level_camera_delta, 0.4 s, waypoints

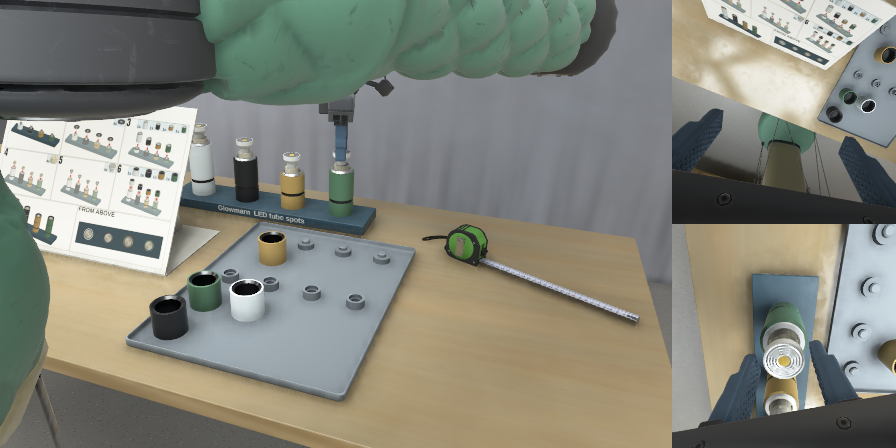R 16 351 1091, 0 100 0, -6 0 -100, 48. L -440 29 852, 0 100 0, 99 0 -16, 110. Camera 511, 1 43 90, 100 -1 0

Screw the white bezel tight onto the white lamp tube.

R489464473500482500500 L500501501500500500500
